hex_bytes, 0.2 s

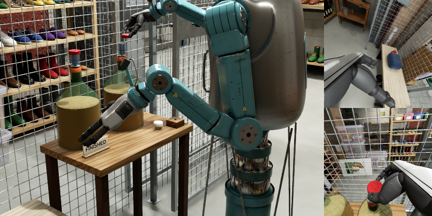R -148 281 1829, -56 73 -39, -58 0 82, 25, tips 15 19 124, 15 73 125, 7 45 63. L -183 413 1082, -64 53 56, 39 -41 83, 96, tips 15 12 123, 21 -106 124, 4 -106 125. Base. Camera 705, 0 32 95, 100 0 0

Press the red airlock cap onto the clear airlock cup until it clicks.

8508468B07FF8177F7E53800800800800800800800800800800800800800800800000800800800800800800800800800800800800
